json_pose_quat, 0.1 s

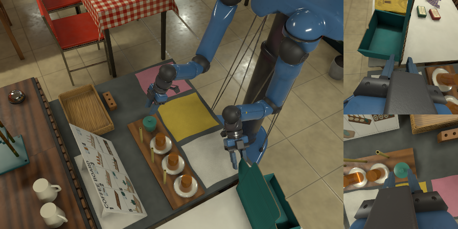R 597 -25 976, 39 -1 -92, 0 -100 2, 36. L 380 407 956, 17 75 -65, 98 -22 0, 34. Base. Camera 949 785 2130, -30 -51 -81, -88 47 3
{"right": {"position": [0.597, -0.025, 0.976], "rotation": [0.007, 0.980, 0.004, 0.201], "gripper": 0.036}, "left": {"position": [0.380, 0.407, 0.956], "rotation": [0.263, -0.708, -0.567, -0.329], "gripper": 0.034}, "base": [0.000, 0.000, 0.000]}

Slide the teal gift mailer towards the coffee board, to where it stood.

{"left": {"gripper": 0.029}}
